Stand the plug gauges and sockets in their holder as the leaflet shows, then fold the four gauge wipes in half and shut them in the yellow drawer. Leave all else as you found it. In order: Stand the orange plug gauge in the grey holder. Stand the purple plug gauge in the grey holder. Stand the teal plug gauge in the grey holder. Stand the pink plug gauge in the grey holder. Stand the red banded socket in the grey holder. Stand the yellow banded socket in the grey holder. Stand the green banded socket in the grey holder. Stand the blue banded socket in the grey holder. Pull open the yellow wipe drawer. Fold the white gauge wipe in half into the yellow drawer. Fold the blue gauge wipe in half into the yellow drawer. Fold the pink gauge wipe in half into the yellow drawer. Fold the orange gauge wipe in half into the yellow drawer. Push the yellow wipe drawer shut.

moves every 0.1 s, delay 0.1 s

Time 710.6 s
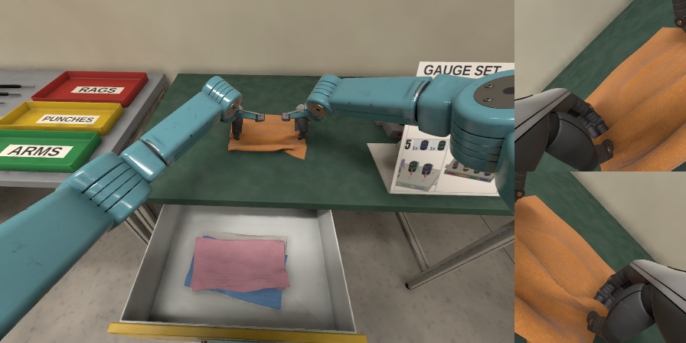C549 R533611384500600501499499600004t517544618i520559622m504566623e572538302 L484611383500600501501501400004t517456618i520441622m504433623e444566297 E500549

R500500497t500501501i500497500m500495500 L500500497t500500501i500502500m500505500
R500500497t500500502 L499500497t500502502i500502501m500502501
Rt499498502i500499501m500498501 L499501498t499504503i500501501
R500501498t499496502i500500501 Lt499505503i500499501m500500501
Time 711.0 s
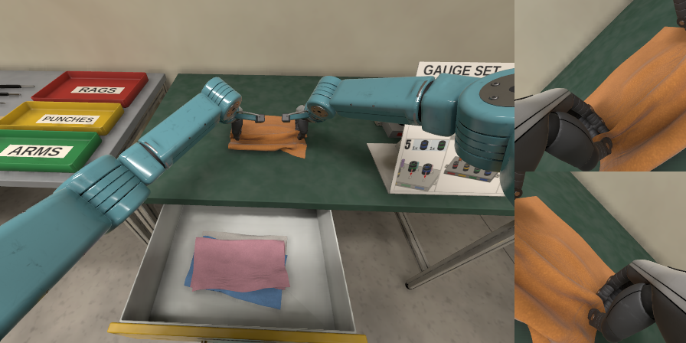C549 R533611384500600501499499600004t517542620i520559623m504563624e573538302 L484611382500600502502502400004t516459621i520442623m504438624e443567297 E500549

R500501499t499495502i501501501 Lt499504502
Rt499495502i501502501 Lt500504501i500498501m500501501
Rt499495502i500503501m500499500 Lt500504501
Rt499496501 Lt500504501i500498501m500500501
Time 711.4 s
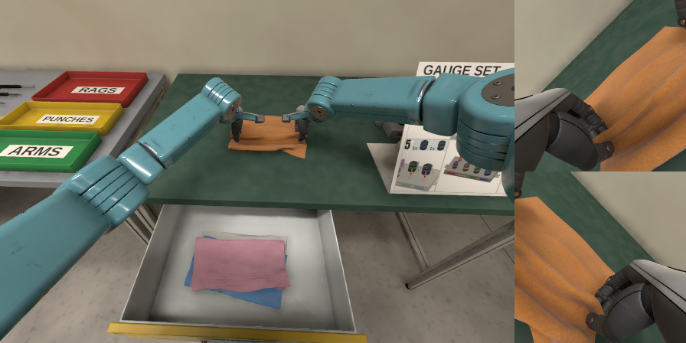C549 R533610383500600501499499600010t516537623i521560624m504563624e573537302 L484610383500600502501502400009t516463623i521441624m504438624e443567297 E500549

Rt500496501i500502501m500499501 Lt500504501
Rt500496501i500502501
Rt500496501 Li501498501
hold
Lt500503501
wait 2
Rt500503499i500498499m500498499
Rt500504499i500497499 Lt499501501i500500501m500501501
R500503499t501510497i500493498m500496498 L501503499t499500500i500501500m500500501
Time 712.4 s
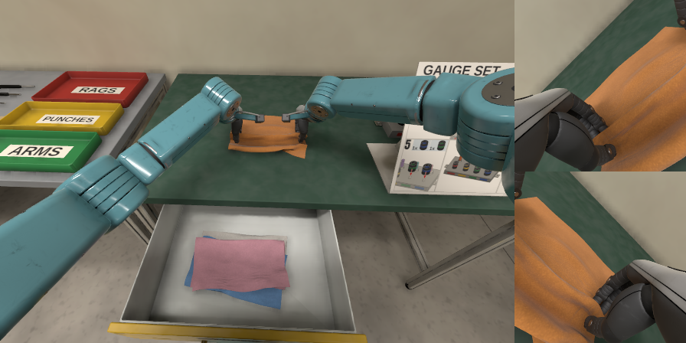C549 R533610384500600501499499600013t516534623i521562625m504563625e573537302 L484610383500600502502502400012t516466623i521440625m504438625e443567297 E500549

Rt502517494i500489496m501493498 L501503498t500492498i499505498m500503499
R500502498t502521491i499487495m501492497 Lt502483494i499512496m500507498
Ri499488495m500492497 L500503498t503476490i499516494m500510496
R500501498 L500502497
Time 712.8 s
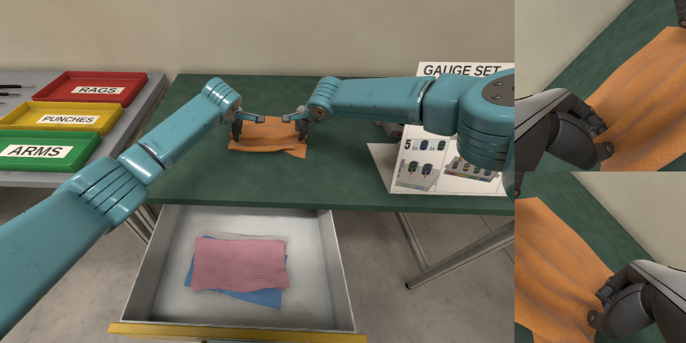C549 R533611383500600501499499600002t516542621i520557623m505560624e574537302 L484610382500600502501502400002t516459622i521444624m504441624e443568296 E500549

R500501498t502517492 L500501497t502480491i499514494m500506497
Rt502518492i500487495m501493498
R500500499 Lt503479491i500515494m501506498
Ri500486495m501492498
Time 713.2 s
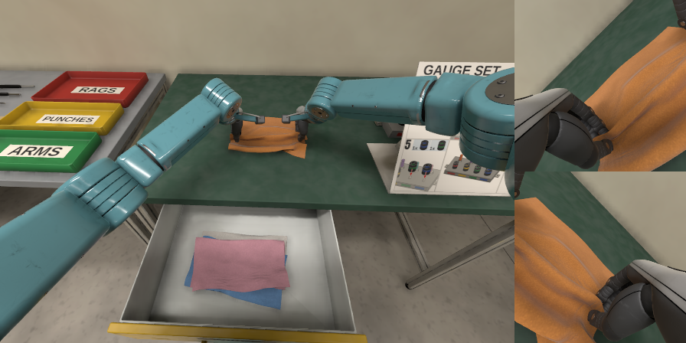C549 R533611383500600501499499600001t516542621i520558624m504559624e574537302 L484610381500600502501502400000t515459622i519444624m504443623e442568296 E500549

Rt502519492m500492497 Li500516493
Ri499485494 L500501500t502478490i498517493m500507497
Ri499485494m500492497
Rt502520491
Ri499484494 Lm500507497
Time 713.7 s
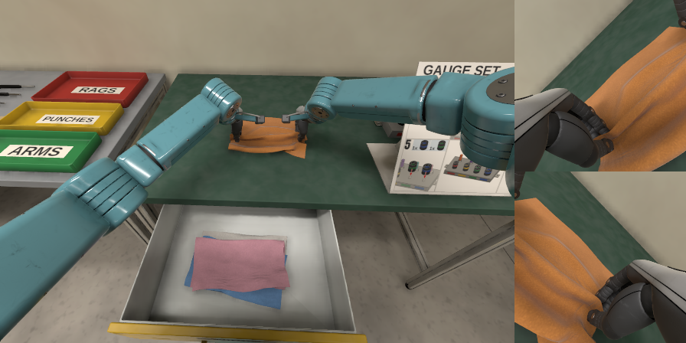C549 R533610382500600501499499600001t516542622i521558624m504558625e574537302 L484610381500600502501502400000t516459623i520444625m504444624e442568296 E500549

R500500500m501491497 L500500500
R500498500m501491496 L500498500
R500496500t502521490i500484493 L500495500
R499494500m500491496 L501493500i499518492m501507497
R499492501 L501492501
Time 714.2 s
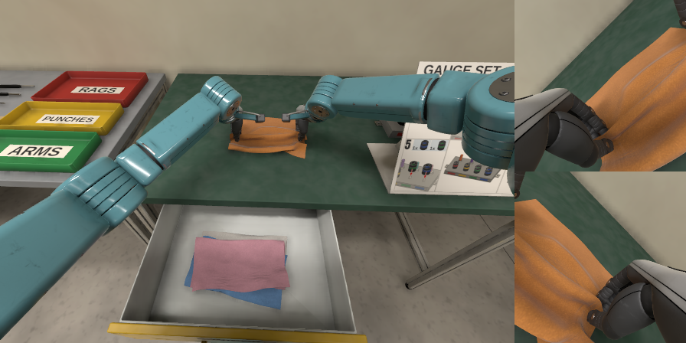C549 R533609382500600501499499600001t516542622i520557625m505557625e574536302 L484609381500600501502501400000t515459623i519444625m504444624e442567296 E500549

R499492501 L501493501
R499492500 L501492500
R499491499 L501490499
R500488499e501490499 L500488499
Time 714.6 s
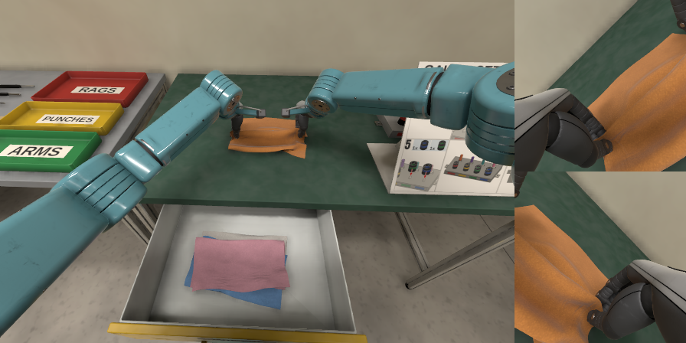C549 R533605382500600501499499600001t516542622i520557625m504557625e575534302 L484605381500600501501501400000t514459623i517444624m505445624e442566297 E500549

R500487499 L500488499
R500487500 L500487499
R500488499 L500487500
R500487499 L500487500
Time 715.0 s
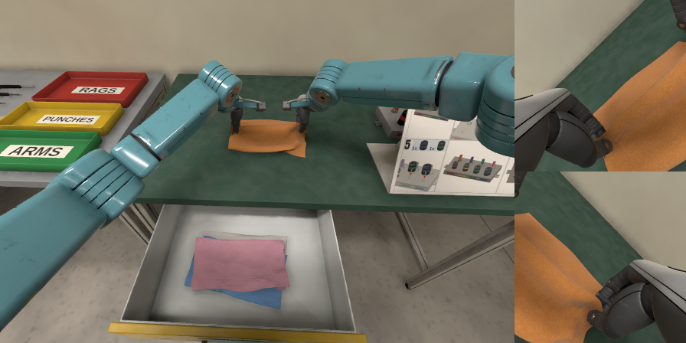C549 R533600382500600501499499600001t516542622i520557625m504557625e576531301 L484600381500600502501502400000t514459623i517444624m505445624e442564298 E500549

R500486498 L500486498
R500485498 L500485497
R500484498 L500484497
R499484497 L500484497
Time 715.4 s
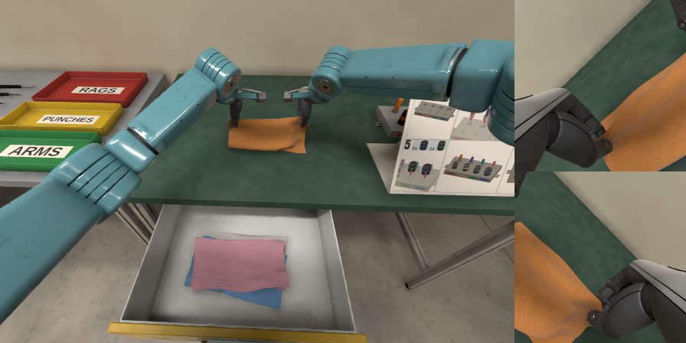C549 R533594381500600501499499600001t516542622i520557625m504557625e577527301 L484594380500600502501502400000t514459623i517444624m505445624e441562298 E500549

R500484497 L500484497e496491503
R500486498 L500486498
R500493499
hold
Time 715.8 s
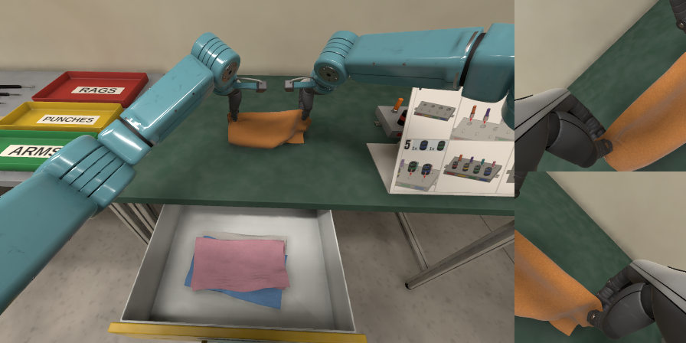C549 R533589380500600501499499600001t516542622i520557625m504557625e578524300 L484589379500600502501502400000t514459623i517444624m505445624e440560299 E500549

R500500500
L500500500
hold
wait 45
R500488495 L500488495
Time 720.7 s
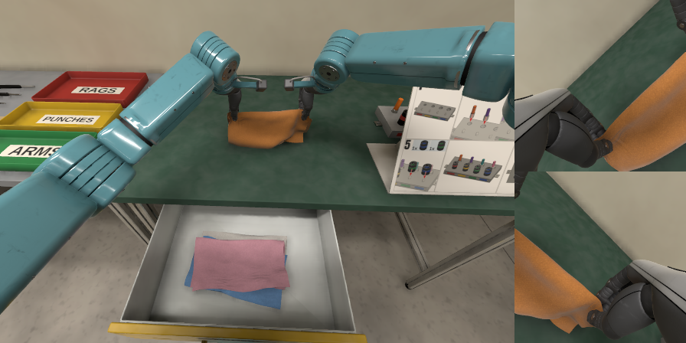C549 R533589380500600501499499600001t516542622i520557625m504557625e578524300 L484589379500600501501501400000t514459623i517444624m505445624e440560299 E500549

R500476490e507481494 L500476490
R499468488 L499469488
R499470486 L499471486
R499476481 L499475481499500500500
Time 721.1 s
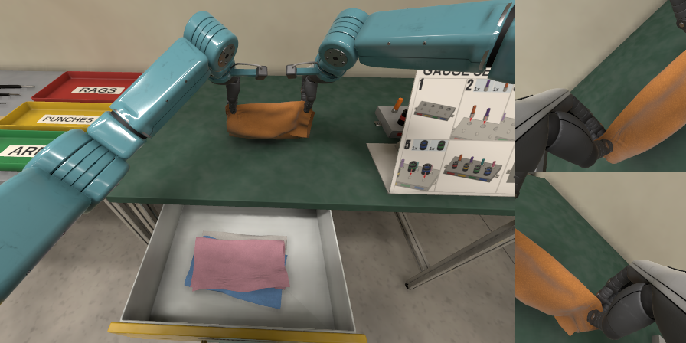C549 R532578376500600501499499600001t516542622i520557625m504557625e582517297 L484578375500600502501502400000t514459623i517444624m505445624e437557300 E500549

R499480475 L499479475
R499481471499500500500 L499481471e484494500
R498483472 L499484472e482488502
R499490482 L498490482498500501500e487490501
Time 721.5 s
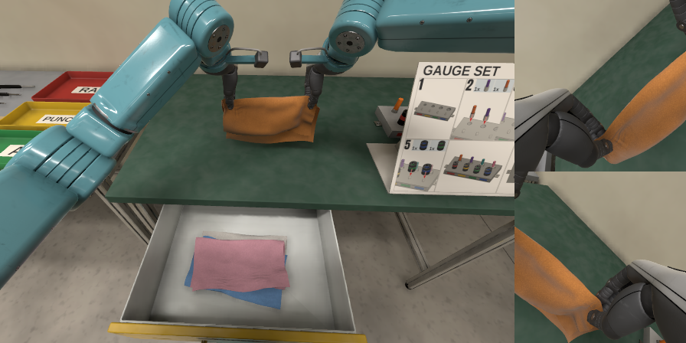C549 R532570365500600501499499600001t516542622i520557625m504557625e588510293 L484569364500600502501502400000t514459623i517444624m505445624e431555300 E500549

R500497493
L501500500499500500500
hold
R500500500499500500500 L500500500
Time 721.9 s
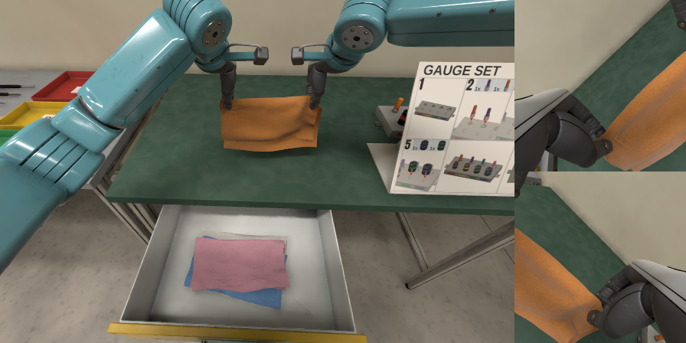C549 R532568363500600501499499600001t516542622i520557625m504557625e589509292 L484568362500600500501500400000t514459623i517444624m505445624e430554300 E500549

hold
hold
hold
hold
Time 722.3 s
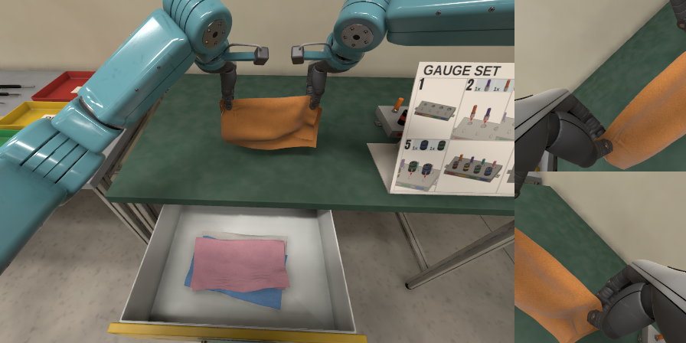C549 R532569363500600500499500600001t516542622i520557625m504557625e589509292 L484569362500600500501500400000t514459623i517444624m505445624e430554300 E500549

hold
hold
hold
hold
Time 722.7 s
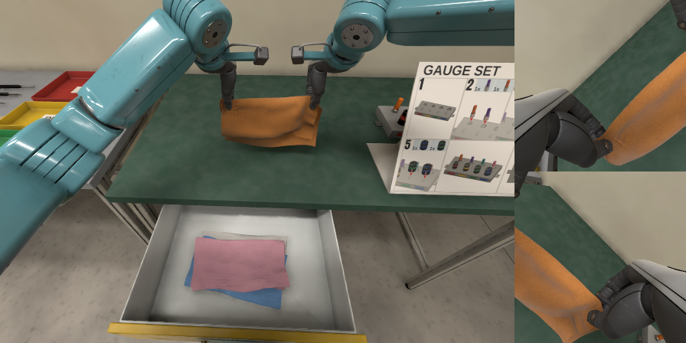C549 R532569363500600500499500600001t516542622i520557625m504557625e589509292 L484569362500600500501500400000t514459623i517444624m505445624e430554300 E500549

hold
hold
hold
hold
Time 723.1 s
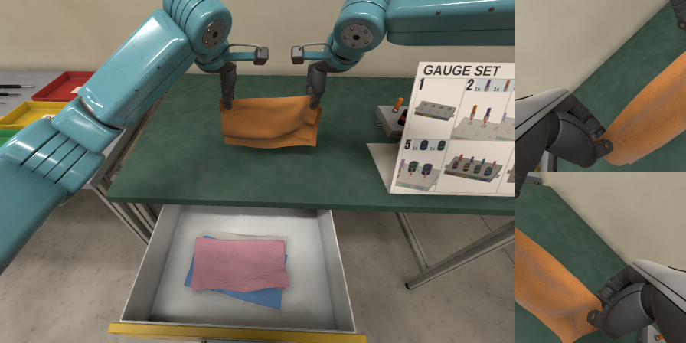C549 R532569363500600500499500600001t516542622i520557625m504557625e588509292 L484569362500600500501500400000t514459623i517444624m505445624e430554300 E500549

hold
hold
hold
hold
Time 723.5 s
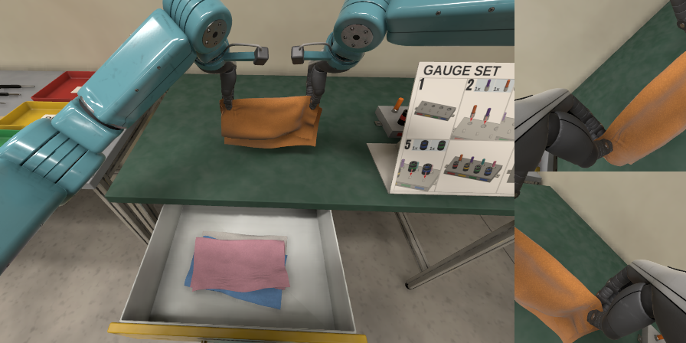C549 R532569363500600500499500600001t516542622i520557625m504557625e589509292 L484569362500600500501500400000t514459623i517444624m505445624e430554300 E500549

hold
hold
hold
hold
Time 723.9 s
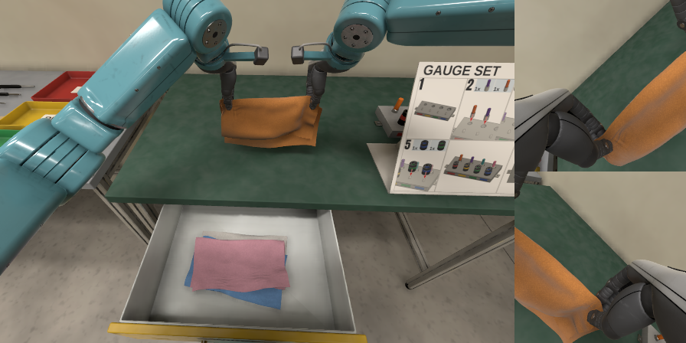C549 R532569363500600500499500600001t516542622i520557625m504557625e589509292 L484569362500600500501500400000t514459623i517444624m505445624e430554300 E500549

hold
hold
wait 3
R500478512e492492500 L501478512e503474505
R500465519e487490501 L501465519e508462507
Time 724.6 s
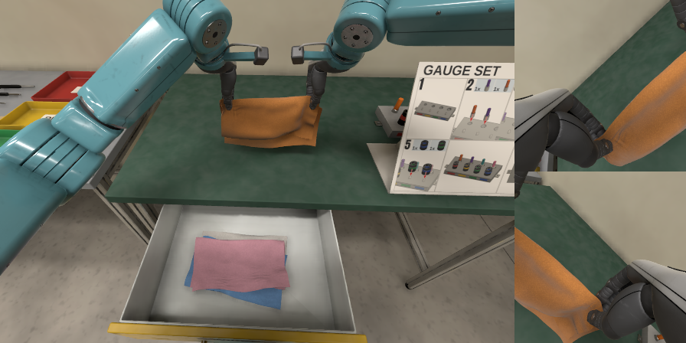C549 R532566364500600500499500600001t516542622i520557625m504557625e587508292 L484566363500600500501500400000t514459623i517444624m505445624e431550301 E500549

R499500499e500498499 L500499499e491488500
R499542476e513509499 L499542476e476523493
R501513494e504503499 L499514494e491506498
R501461524e486492502 L501461523e518469506
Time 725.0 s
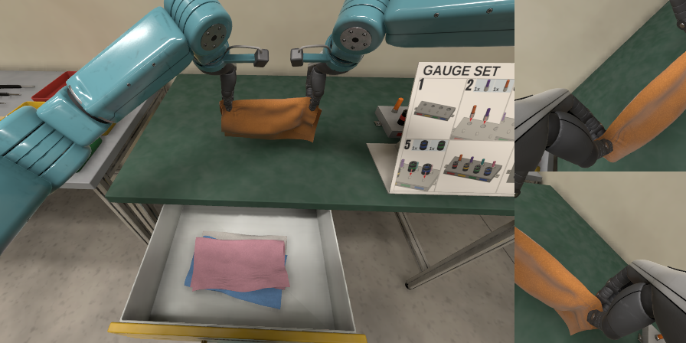C549 R532569363500600500499500600001t516542622i520557625m504557625e588508292 L484569362500600500502500400000t514459623i517444624m505445624e427549300 E500549

R500481511e494495500 L502480510e508485503
R499538477e512507498 L499537477
R500525486e509506499 L498526487
R500465520e488492501 L500466521
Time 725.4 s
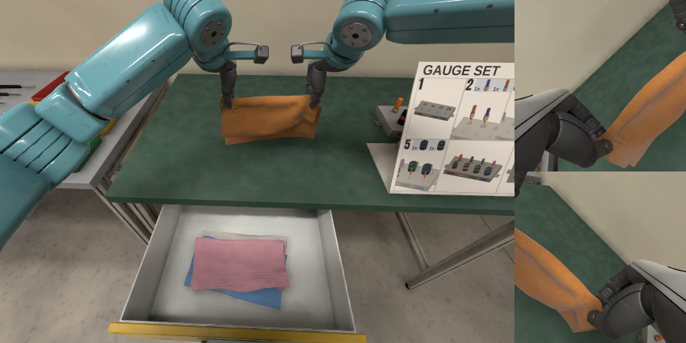C549 R532570362500600500499500600001t516542622i520557625m504557625e588508292 L484570361500600500501500400000t515459623i517444624m505445624e427549300 E500549

R501463520 L502464520
R500512491 L501512491
R499535480 L498535480
R499520489 L498520489
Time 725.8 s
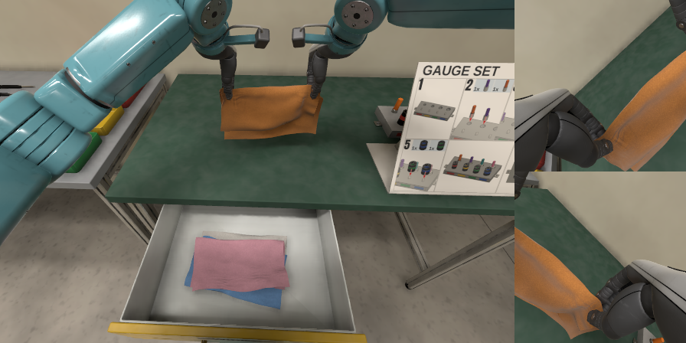C549 R532568363500600500499500600001t516542622i520557625m504557625e588508292 L484567362500600500501500400000t515459623i517444624m505445624e428548301 E500549

L500504497
hold
hold
hold
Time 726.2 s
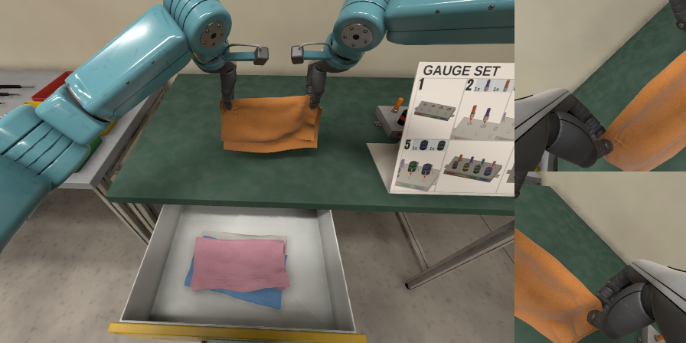C549 R532568363500600500499500600001t516542622i520557625m504557625e588508292 L484569362500600500501500400000t515459623i517444624m505445624e427549301 E500549

hold
R500500499
hold
R500500500
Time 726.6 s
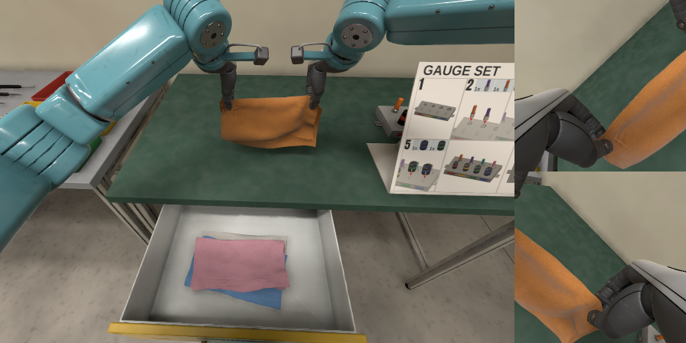C549 R532569363500600500499500600001t516542622i520557625m504557625e588508292 L484569362500600500501500400000t515459623i517444624m505445624e427549301 E500549

hold
hold
hold
hold
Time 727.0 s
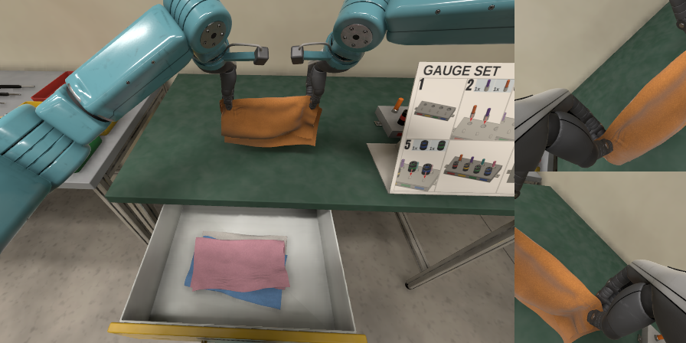C549 R532569363500600500499500600001t516542622i520557625m504557625e588508292 L484569362500600500501500400000t515459623i517444624m505445624e427549301 E500549

hold
hold
hold
hold
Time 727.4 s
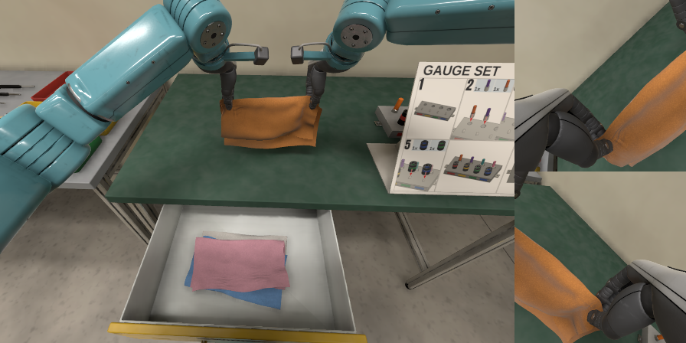C549 R532569363500600500499500600001t516542622i520557625m504557625e588508292 L484569362500600500501500400000t515459623i517444624m505445624e427549301 E500549

hold
hold
hold
hold
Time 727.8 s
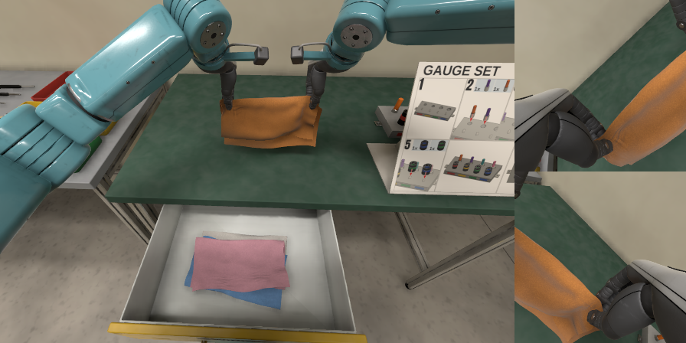C549 R532569363500600500499500600001t516542622i520557625m504557625e588508292 L484569362500600500501500400000t515459623i517444624m505445624e427549301 E500549

hold
hold
hold
R500509499 L500509499
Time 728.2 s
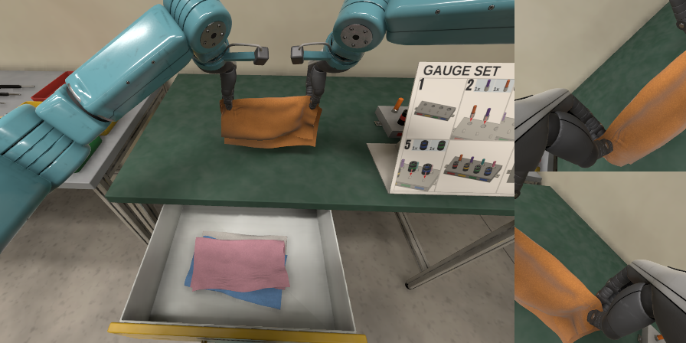C549 R532569363500600500499500600001t516542622i520557625m504557625e588508292 L484569362500600500501500400000t515459623i517444624m505445624e427549301 E500549

R500518498 L500518498
R500524497 L500524497
R500523496e501506502 L500523496
R500518493e501503501 L499518493
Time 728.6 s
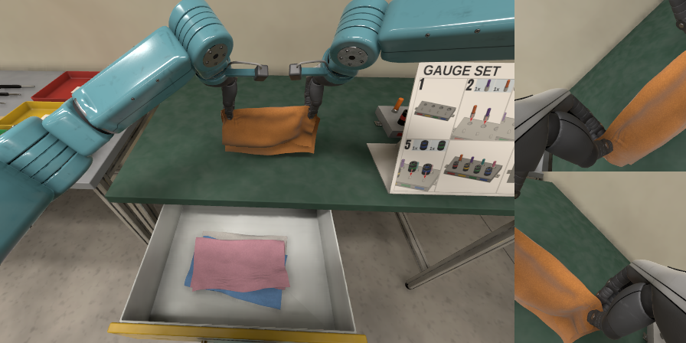C549 R532577362500600500499500600001t516542622i520557625m504557625e588511293 L484577360500600500501500400000t515459623i517444624m505445624e426554299 E500549

R499513490e503501499 L499513490
R499511488 L499511488
R499510488 L500511488
R500508486 L499508486
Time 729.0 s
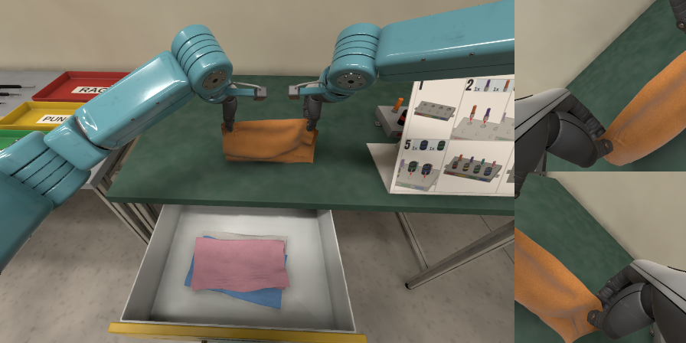C549 R532582357500600500499500600001t516542622i520557625m504557625e590512292 L483582356500600500501500400000t515459623i517444624m505445624e423558298 E500549

R500507483 L499507483
R500506482 L499506482
R499506482 L499506483
R499504483 L499503484
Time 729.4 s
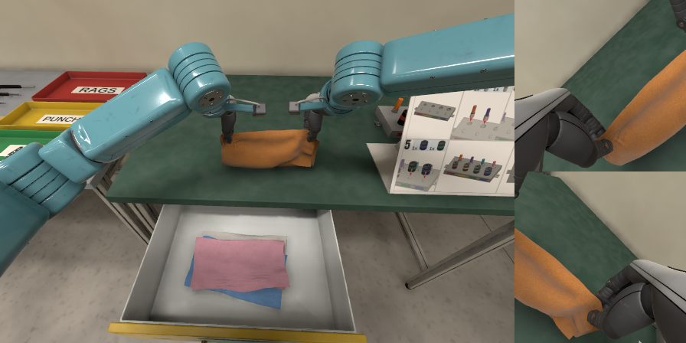C549 R531585350500600500499500600001t516542622i520557625m504557625e592512291 L483585349500600501501501400000t515459623i517444624m505445624e420562296 E500549

R499501485 L500501484499500500500
R500500485e503494496 L500500485
R500500486 L499500487
R499500491 L499500491
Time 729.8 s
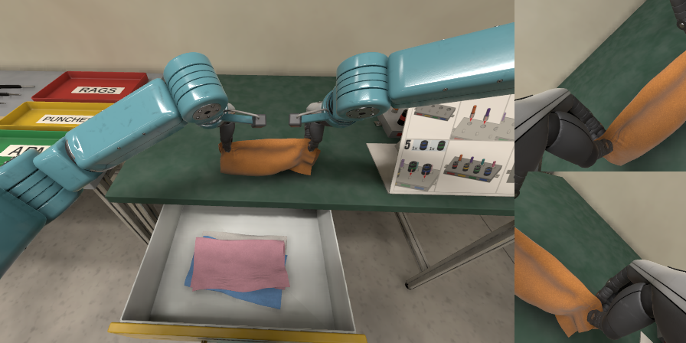C549 R531585344500600500499500600001t516542622i520557625m504557625e594511290 L483585343500600500501500400000t515459623i517444624m505445624e418563295 E500549

hold
R500500500
hold
hold
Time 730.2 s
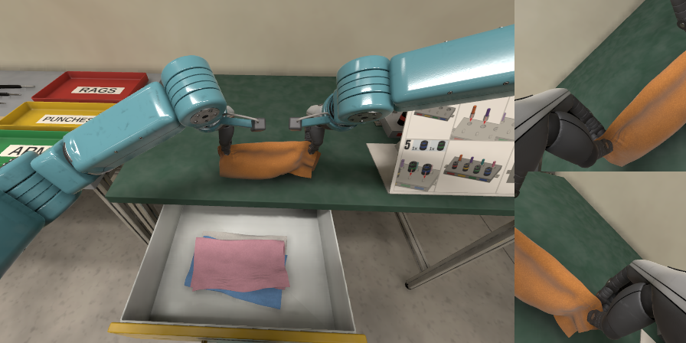C549 R531585343500600500499500600001t516542622i520557625m504557625e594511290 L483585342500600500501500400000t515459623i517444624m505445624e418563295 E500549

hold
hold
hold
hold
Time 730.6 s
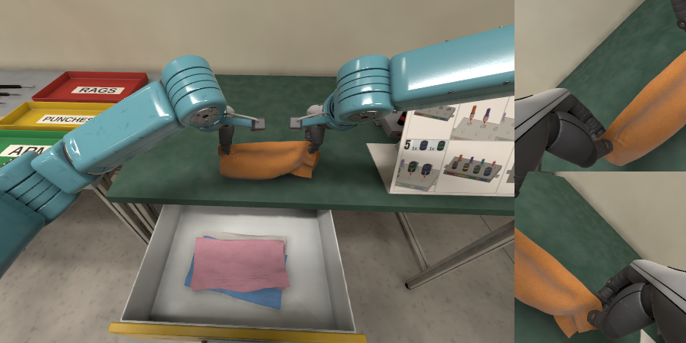C549 R531585343500600500499500600001t516542622i520557625m504557625e594511290 L483585342500600500501500400000t515459623i517444624m505445624e418563295 E500549

hold
hold
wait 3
R500480507 L501480507e503484507
R500460515 L501460515
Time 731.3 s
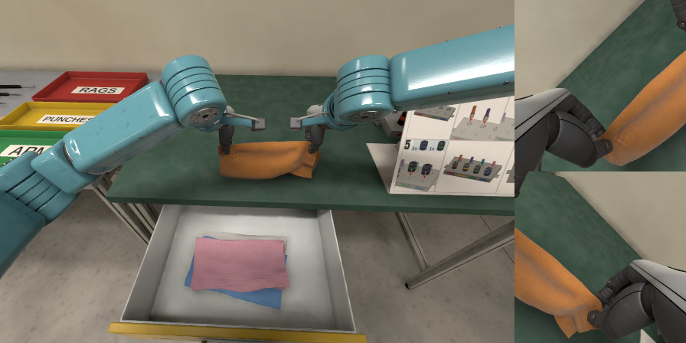C549 R531585343500600500499500600001t516542622i520557625m504557625e594510289 L483585342500600500501500400000t515459623i517444624m505445624e419561296 E500549

R501450518 L501450518
R501455520 L501455520
R501469535e487493503 L502469535
R502485541 L502485541
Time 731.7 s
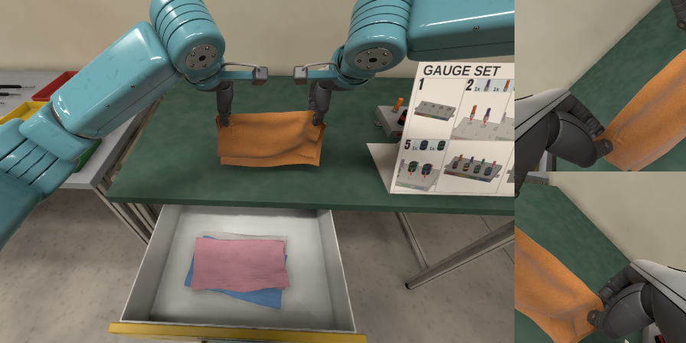C549 R531566351500600500499500600001t516542622i520557625m504557625e591504288 L483566350500600500501500400000t515459623i517444624m505445624e425549300 E500549

R500497501 L499496501
R498500448e520487482 L498498448e475497495
R497499434e522484478 L497500434502500500500e465483493
R499504481501500500500e505497495 L498506481e481481496
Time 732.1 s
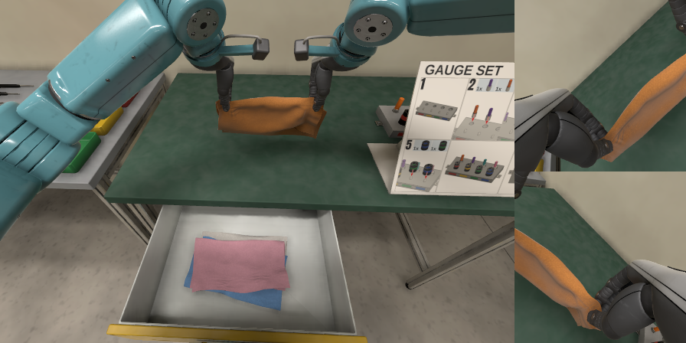C549 R531563345500600500499500600001t516542622i520557625m504557625e595501284 L483563344500600500501500400000t515459623i517444624m505445624e418544299 E500549

R502510535e489510513 L500511535e503489502
R503505561e480514519 L502504561
R503495543 L502495543
R499491488 L500492488
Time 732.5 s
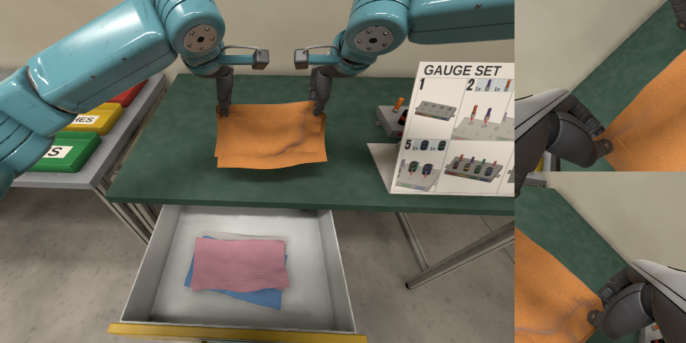C549 R532565357500600499499501600001t516542622i520557625m504557625e589504288 L483565356500600499502499400000t515459623i517444624m505445624e423540300 E500549

R497496439e521484479 L498496439e477502493
R498501442 L496502442e476496493
R501507495 L498508494e493495498
R502508543 L501508542i503517493e510497503
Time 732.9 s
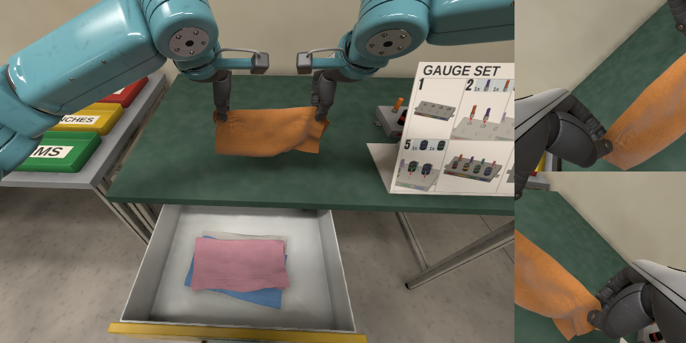C549 R531564342500600501499499600001t516542622i520557625m504557625e595501285 L483564341500600502501502400000t515459623i517444624m505445624e416539300 E500549

R502501562 L503501562e522494506
R501493533 L501493534
R499493476 L499493476t503477489
R497497432 L497497432e475503493
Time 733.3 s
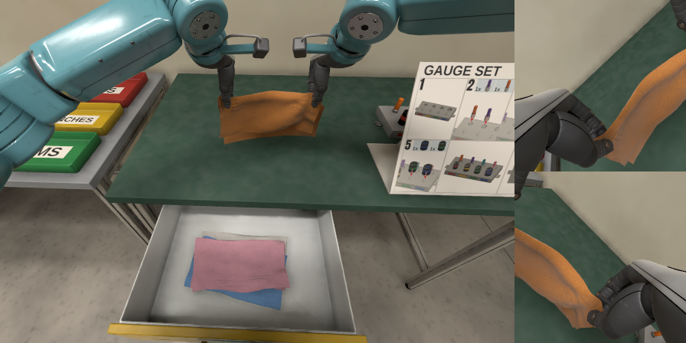C549 R532564357500600499499501600001t516542622i520557625m504557625e591503287 L484564356500600499501499400000t516459623i518444625m505445624e420538299 E500549

R498502451 L497503452e480495494
R501508507 L500508507e497493499
R502510535 L501510534
R501507523 L501506523
